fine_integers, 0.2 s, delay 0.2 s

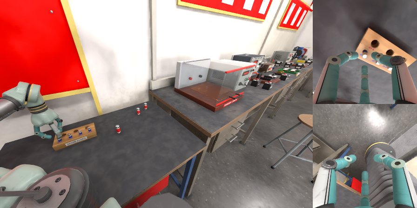R 422 -206 960, 0 -1 -100, -100 3 0, 50, tips 0 -33 146, 29 16 147, -28 17 147. L 75 732 882, 0 0 -100, 74 67 0, 38, tips 0 27 147, 24 -13 146, -23 -14 147. Base. Head 40 30. Camera 101 69 1307, 66 55 -51, 64 -77 0
42183,-20619,95962,21863,-22549,103,4967,0,-3265,14630,2852,1636,14678,-2843,1670,14686,7535,73176,88244,12716,28708,-34,3766,0,2661,14653,2351,-1322,14617,-2304,-1390,14686,0,0,0,6971,5238

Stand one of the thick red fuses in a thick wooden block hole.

42184,-20596,95965,21865,-22550,100,4982,0,-3274,14628,2830,1609,14604,-2906,1670,14608,7720,73077,88710,12351,28874,-59,3772,0,2687,14661,2389,-1322,14654,-2365,-1416,14657,-13,-8,0,6964,5243
